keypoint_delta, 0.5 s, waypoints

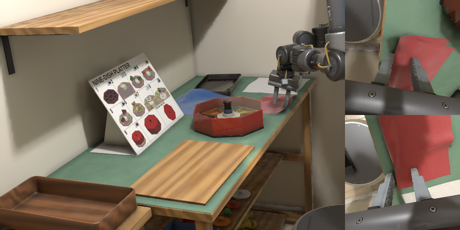R 438 654 2178, -27 96 -12, -87 -19 45, 31. L 358 654 2013, -14 96 25, -88 -24 41, 31. Base. Camera 695, -3 31 95, 99 10 0

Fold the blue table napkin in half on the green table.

R434437516514506502477493521 L438437523473491508511506491 B500500500
